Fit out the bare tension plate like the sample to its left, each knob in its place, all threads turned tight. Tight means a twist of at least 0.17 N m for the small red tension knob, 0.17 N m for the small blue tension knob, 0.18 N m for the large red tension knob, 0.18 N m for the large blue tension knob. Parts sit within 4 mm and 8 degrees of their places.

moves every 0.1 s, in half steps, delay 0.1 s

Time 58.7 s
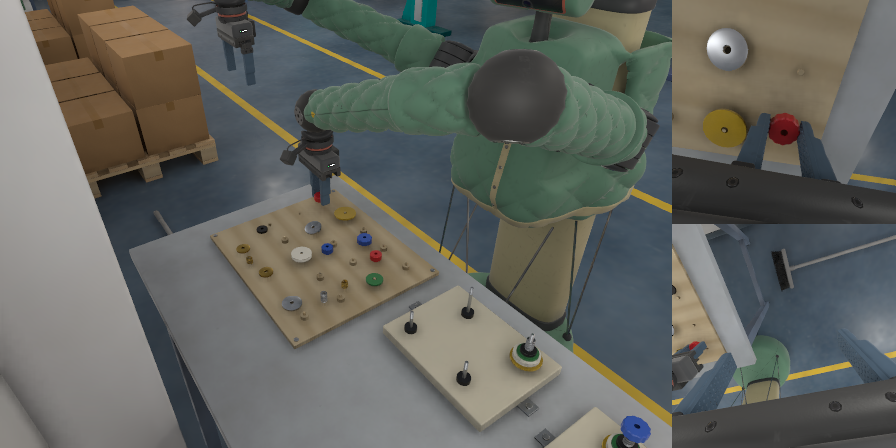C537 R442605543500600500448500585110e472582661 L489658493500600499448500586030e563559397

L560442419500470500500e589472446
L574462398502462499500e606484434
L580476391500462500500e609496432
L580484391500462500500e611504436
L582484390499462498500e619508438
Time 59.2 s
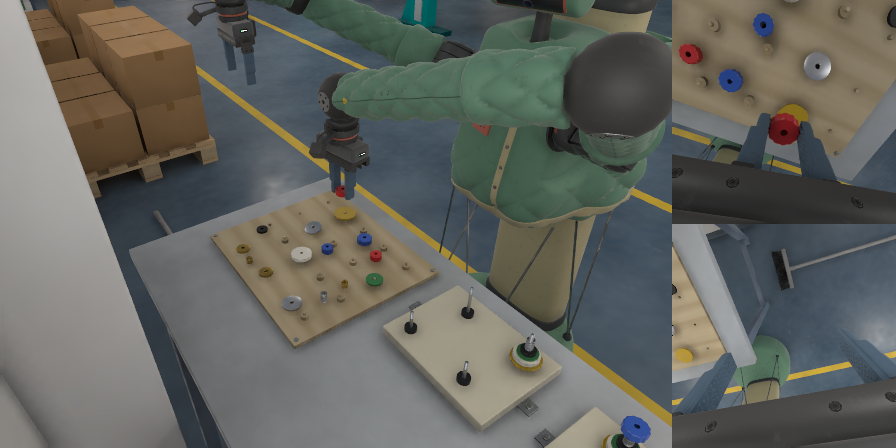C537 R442605543500600500448500586110e472582661 L505646470499600500426499568030e593554381

L582484390499462498500e622514444
L582484390499462498500e625520446
L582484390500462500500e630528451
L580486391499462498500e629532458
L582486390499462498500e630540464
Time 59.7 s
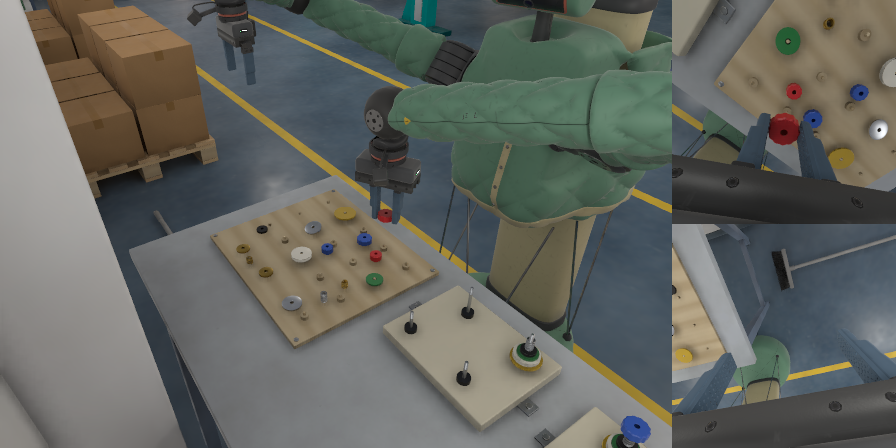C537 R442605543500600500448500586110e472583661 L526643442499600501408499539030e629560367

L579484389497462499500e628546470
L581484388497462499500e629554476
L582484390499462498500e625560482
L580484391500462500500e622568489
L580484386500462500500e616580491
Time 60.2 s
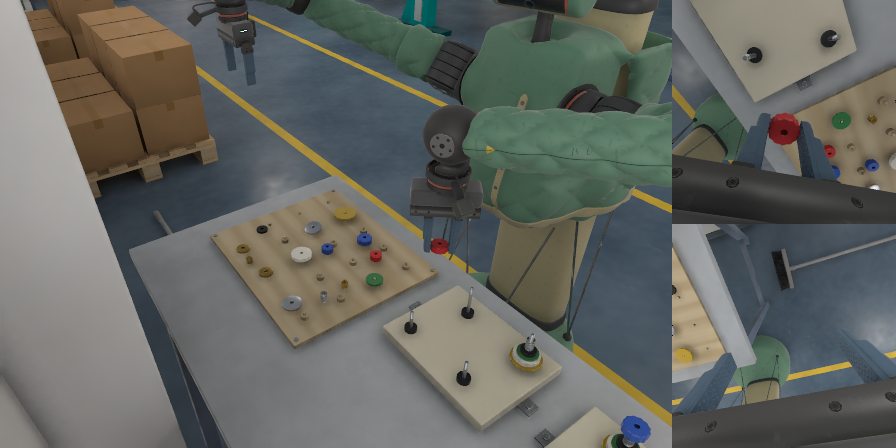C537 R442605543500600500448500586110e472583661 L547639414500600501400500505030e665575361

L582484386497462499500e607600491
L581484388497462499500
L575486395499464498500
L566484409499468498500
L549488433497476499500
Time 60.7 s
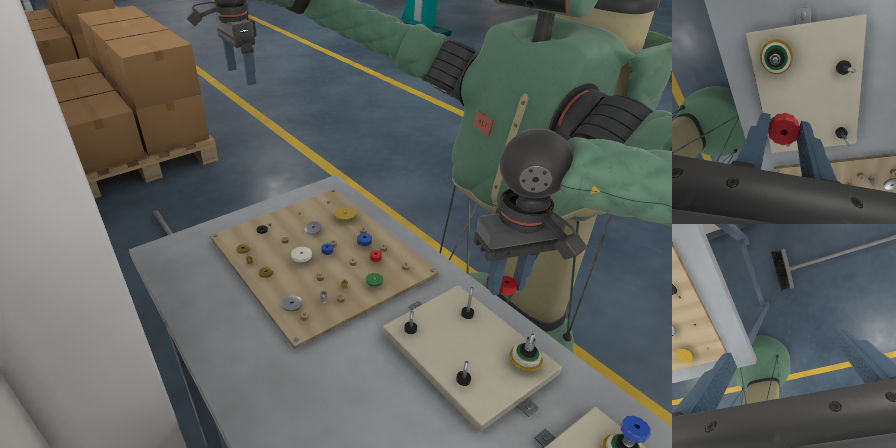C537 R442605542500600500448500586110e472583661 L567636386499600501404500473030e692599362

L532490457497484499500
L514494479
L504496494499498498500
hold
hold
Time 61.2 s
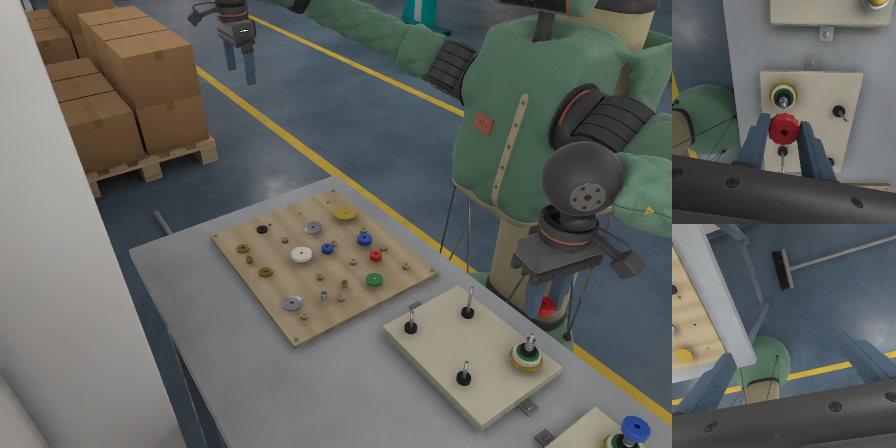C537 R442605542500600500448500586110e472583661 L572635377500600500407500463030e696604363

hold
hold
L500494504
hold
L500496504
hold
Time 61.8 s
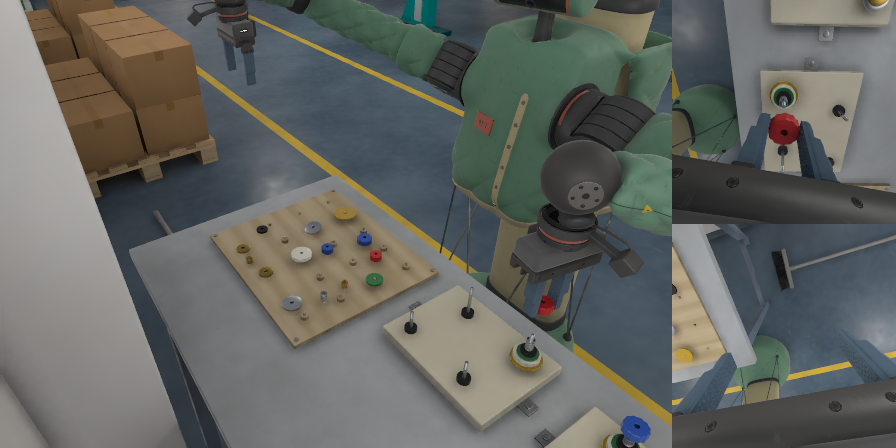C537 R442605543500600500448500586110e472583661 L572635378500600500407500463030e695603363

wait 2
L501508502
L501522502
L502540504
L502550504
L501544502
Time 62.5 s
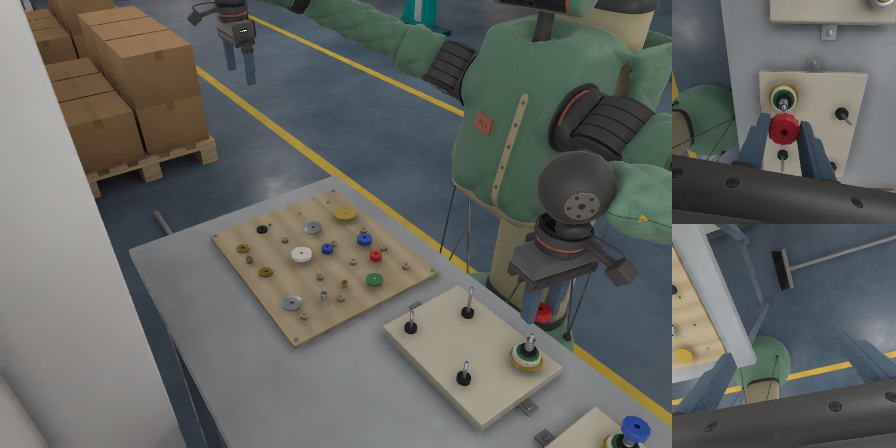C537 R442605543500600500448500586110e472583661 L572641378500600500407500463030e696606363

L501530502500494500500
L501518502500456500500
L501510502500416500500
L501506502498398501500
L502506504498402501500
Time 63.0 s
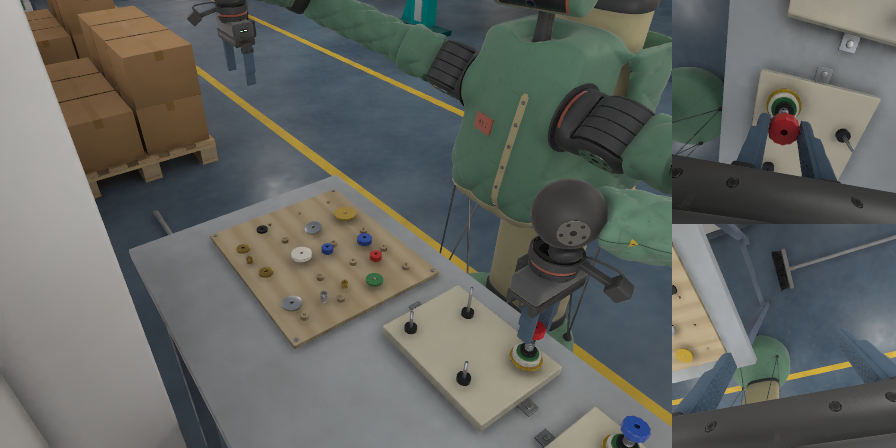C537 R442605543500600500448500586110e472583661 L572648378500600500429500430030e696608363

L502506504500438500500
L501504502500476500500
L501502502
hold
hold
